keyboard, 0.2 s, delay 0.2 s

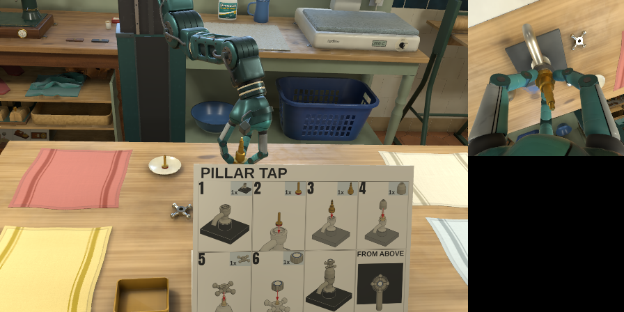R 52 565 842, -15 98 -8, -73 -6 68, 28, tips 0 -24 151, 19 11 151, -19 11 152. Base. Camera 716, 4 55 83, 100 -7 0

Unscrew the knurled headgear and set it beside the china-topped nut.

> s1 q22 x15 thumb 0 3 -1 index -3 -2 -1 middle 3 -2 -1
